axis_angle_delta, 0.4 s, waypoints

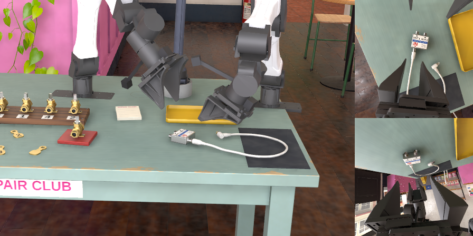R 382 7 901, 29 64 -71, -92 40 -1, 75. L 443 109 890, -17 -42 -89, -91 42 -3, 36. Camera 1857 145 1390, -94 -7 -34, -9 100 3

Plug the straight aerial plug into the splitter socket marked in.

right position: -0.2 -0.2 -0.2; rotation: -0.63 0.76 0.17 0.8
left position: -0.2 0.1 0.3; rotation: 0.11 0.85 -0.52 0.5
